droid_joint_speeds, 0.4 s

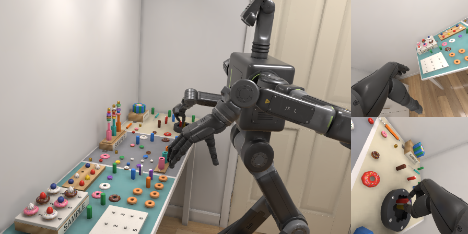R joints -35 35 25 124 0 -85 40, 199 -546 858, -29 -29 -91, 68 -73 2, 4, tips 15 34 124, 16 60 125, 7 45 63, -10 42 56, -22 41 51. L joints 94 116 -79 133 87 -67 19, 276 439 1113, 0 0 -100, -100 0 0, 96, tips 15 12 123, 21 -106 124, 4 -106 125, -13 -107 122, -28 -104 102. Torso joints 368. Base. Camera 409 1195 1503, -9 -94 -33, -99 7 7

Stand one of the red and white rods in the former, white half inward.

[-0.03, 0.02, -0.02, -0.02, 0.00, 0.04, 0.04, 1.00, 0.000, 0.000, 0.000, 0.000, 0.000, 0.000, 0.000, 0.000, 0.000, 0.000, 0.000, 0.000, 0.000, 0.000, 0.000, 0.00, 0.00, 0.00, 0.00, 0.00, 0.00, 0.00, 0.00, 0.000, 0.000, 0.000, 0.000, 0.000, 0.000, 0.000, 0.000, 0.000, 0.000, 0.000, 0.000, 0.000, 0.000, 0.000, 0.000, 0.000, 0.000, 0.000]
